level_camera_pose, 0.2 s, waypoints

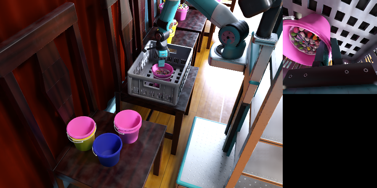R 124 863 1252, 1 99 -12, -16 12 98, 11. Camera 1439, 0 66 75, 100 -1 0
R531716563501599488484512598011

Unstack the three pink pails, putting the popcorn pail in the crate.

R531716563501599488484512598000
